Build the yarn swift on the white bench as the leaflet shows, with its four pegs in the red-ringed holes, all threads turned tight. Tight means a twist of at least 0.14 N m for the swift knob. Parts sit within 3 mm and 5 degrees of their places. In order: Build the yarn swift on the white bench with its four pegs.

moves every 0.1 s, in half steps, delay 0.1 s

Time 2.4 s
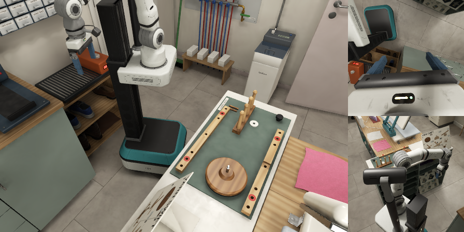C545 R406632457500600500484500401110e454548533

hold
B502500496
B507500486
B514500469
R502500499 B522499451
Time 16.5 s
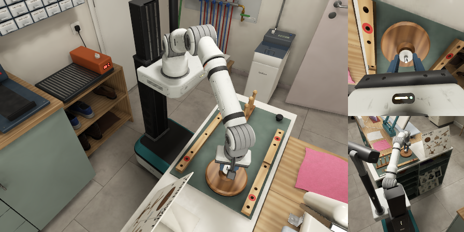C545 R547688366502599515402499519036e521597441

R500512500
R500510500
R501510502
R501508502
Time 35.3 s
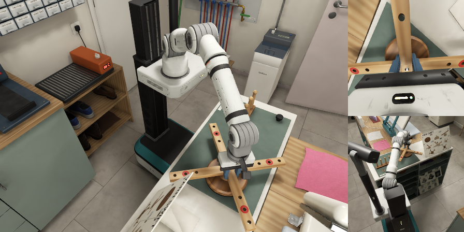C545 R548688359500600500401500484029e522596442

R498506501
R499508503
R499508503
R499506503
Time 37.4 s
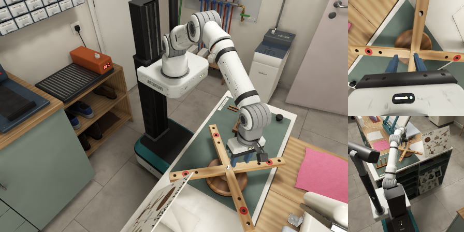C545 R557674366500600499406500465042e525587449

R572498567503464501500
R572504565500462500500
R567510564499462498500
R565512563500462500500
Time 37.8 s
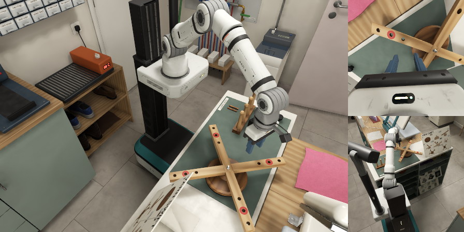C545 R572672380499600500419499441042e532581457

R562514562502464499500
R562514562502464499500
R559516565500462500500
R559518565500462500500
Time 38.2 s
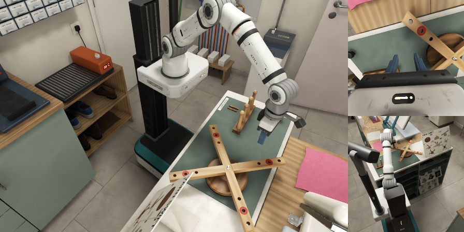C545 R585675393500600500438500422042e538578464

R559520565502462499500
R557520566502464499500
R556522568500464500500
R559520570499462498500
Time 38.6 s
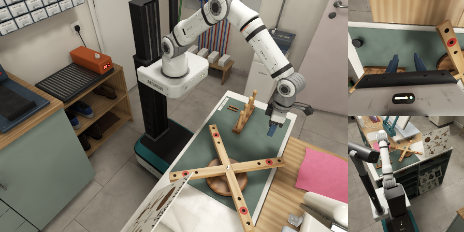C545 R597680407500600500461500408042e544577469

R560522573500462500500
R562524577500462500500
R561526582500464500500
R562526583502468499500
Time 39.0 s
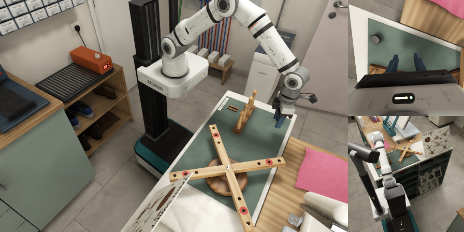C545 R609684423499600500488499401042e551577476

R552524574502472499500
R542520561500478500500
R530516544500486500500
R518512531502492499500
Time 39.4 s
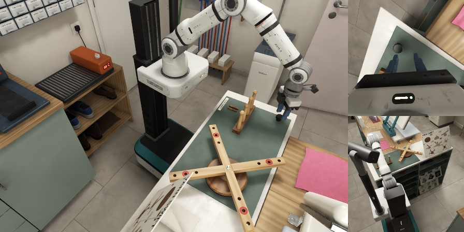C545 R621690440499600499510500401042e558578483

R509508518501496497500
R505504509499498498500
R501500504500498500500
hold
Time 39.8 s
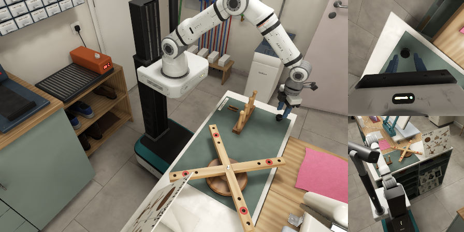C545 R623691443500600500513500401042e559579484

hold
hold
R500522500
R498544501
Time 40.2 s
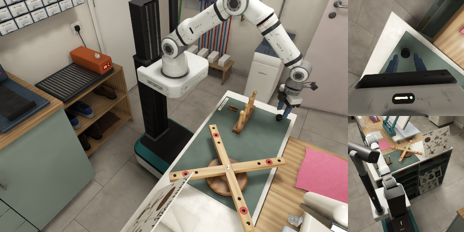C545 R623692443500600500514500401042e560579484

R498548501500502500500
R500534500499502498460
R498520501499500498460
R498510501500500500460
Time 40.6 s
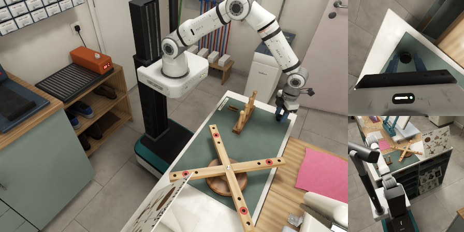C545 R623700443500600500513500401042e562582483

R500504500500500500460
hold
hold
hold
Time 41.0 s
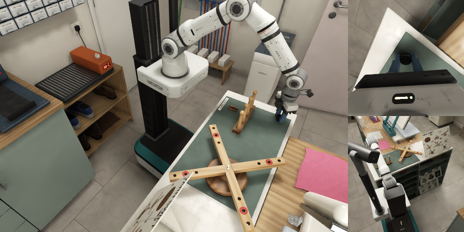C545 R623701443500600500513500401030e562583482

hold
R497480497500496500500
R489460489500492500500
R468444472500484500500
R447444452500476500500
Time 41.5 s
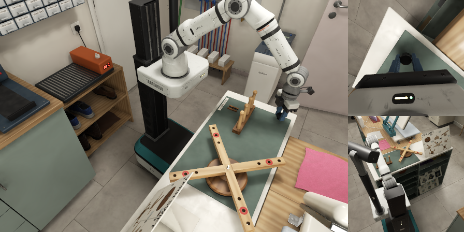C545 R621696442501600500517500401030e561581483

R435448437500468500500
R431456430501464502500
R429464431501462502500
R431470432498462501500
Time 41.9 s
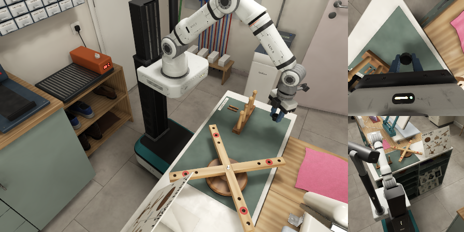C545 R608686428500600500540500408030e551575479

R433474436498462501500
R435478437500462500500
R438482438500462500500
R438484438500462500500
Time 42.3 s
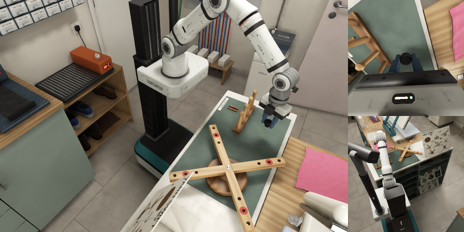C545 R594681414500600500564500423030e543573474

R439484440498462501500
R438486438498462501500
R436488439501462502500
R436488439501462502500
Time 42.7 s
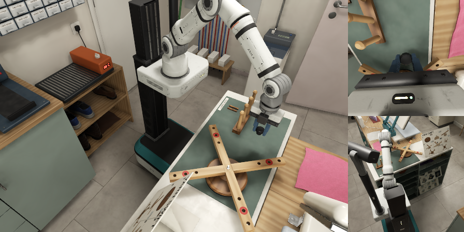C545 R580677399500600500584500446030e535573467

R435490437500462500500
R434492433500462500500
R431494430500462500500
R428494429498462501500
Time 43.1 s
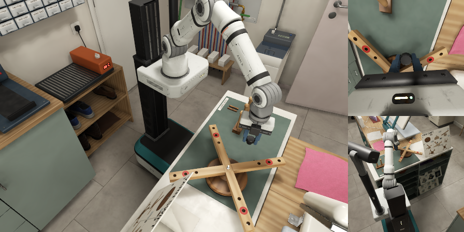C545 R568676387500600501595500468030e530576462

R428494429498464501500
R431496430500468500500
R440500439500474500500
R452504452500480500500
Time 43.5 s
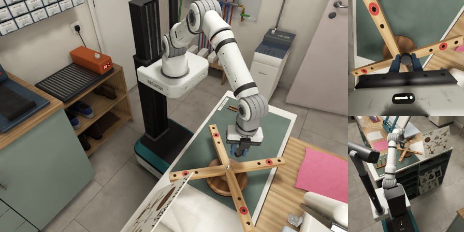C545 R554675372500600500600500493030e524581454

R466504468498488501500
R477508479498492501500
R489512487
R496514495
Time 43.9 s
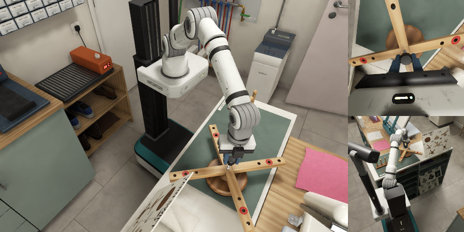C545 R547677365499600500600501502030e521586449

R500510500
hold
R500500500
R500500500
hold
